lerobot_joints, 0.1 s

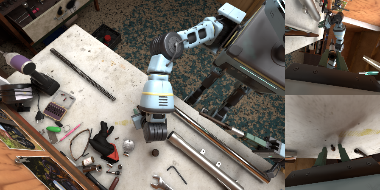R joints 141 22 -131 71 -76 105 -23, 560 -325 16, -33 -56 -76, 86 -50 0, 36. L joints 77 62 -51 132 -38 21 25, 420 81 143, 17 -98 5, -1 5 100, 25. Torso joints 357. Camera 742 -214 779, -31 -18 -94, -61 79 5
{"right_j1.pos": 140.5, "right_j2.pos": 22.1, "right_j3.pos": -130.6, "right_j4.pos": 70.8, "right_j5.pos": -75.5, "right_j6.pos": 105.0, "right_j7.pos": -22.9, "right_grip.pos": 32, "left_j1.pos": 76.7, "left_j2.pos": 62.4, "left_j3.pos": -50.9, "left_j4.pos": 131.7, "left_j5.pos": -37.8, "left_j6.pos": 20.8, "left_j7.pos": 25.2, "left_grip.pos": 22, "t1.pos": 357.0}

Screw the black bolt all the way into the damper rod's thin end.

{"right_j1.pos": 140.6, "right_j2.pos": 22.1, "right_j3.pos": -130.6, "right_j4.pos": 70.9, "right_j5.pos": -75.5, "right_j6.pos": 105.0, "right_j7.pos": -22.9, "right_grip.pos": 32, "left_j1.pos": 76.2, "left_j2.pos": 62.3, "left_j3.pos": -50.5, "left_j4.pos": 131.7, "left_j5.pos": -37.5, "left_j6.pos": 20.7, "left_j7.pos": 24.8, "left_grip.pos": 0, "t1.pos": 357.1}
